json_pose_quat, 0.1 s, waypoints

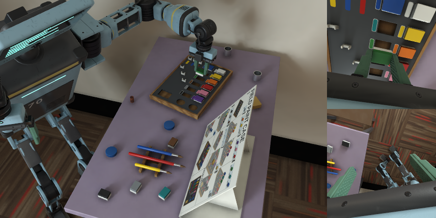R 404 -201 325, 0 0 -100, -52 -85 0, 110. L 339 638 73, -1 -1 -100, 97 25 -1, 37. Base. Camera 1124 -297 1060, -52 47 -71, 68 74 -1
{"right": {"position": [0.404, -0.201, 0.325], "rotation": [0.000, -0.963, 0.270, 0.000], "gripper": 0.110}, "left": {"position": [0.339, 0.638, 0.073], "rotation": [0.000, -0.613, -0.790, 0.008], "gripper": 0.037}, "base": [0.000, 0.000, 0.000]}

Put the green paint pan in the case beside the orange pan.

{"left": {"position": [0.338, 0.642, 0.057], "rotation": [0.001, -0.615, -0.789, 0.004], "gripper": 0.027}}
